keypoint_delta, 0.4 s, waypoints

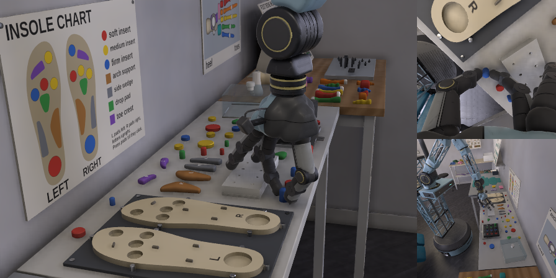R 121 383 844, -2 100 4, -53 -4 85, 13, tips 0 -21 175, 30 121 161, 0 16 177, -30 120 160. Base. Camera 1210, -1 32 95, 100 3 0

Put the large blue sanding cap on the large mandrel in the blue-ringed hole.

R501481526493499511507500489t500502499i500493505m500496500r500494505
